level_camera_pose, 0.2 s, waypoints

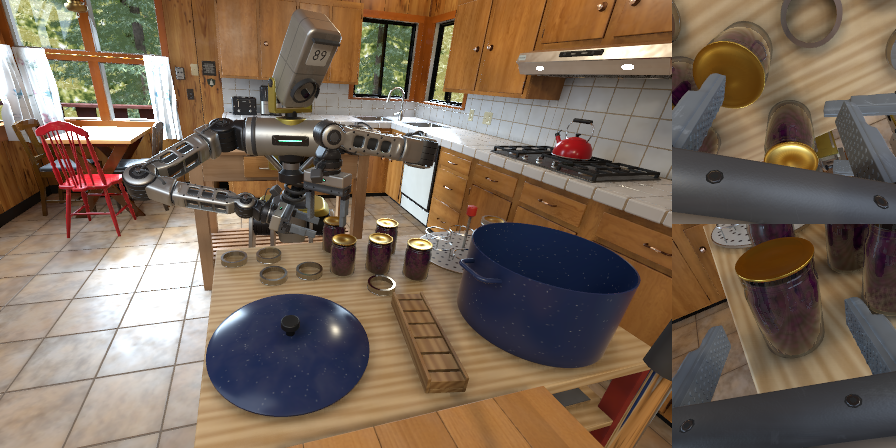R -46 408 892, 97 26 -4, -5 0 -100, 88. L -8 329 781, 1 100 0, -87 1 49, 85. Base. Camera 482, 2 41 91, 100 -5 0
R488602473597526496495500400088 L498582445501600500413501549085 B500500500

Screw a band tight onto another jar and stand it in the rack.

R488602473596526496496500400088 L474596434500600500410500544085
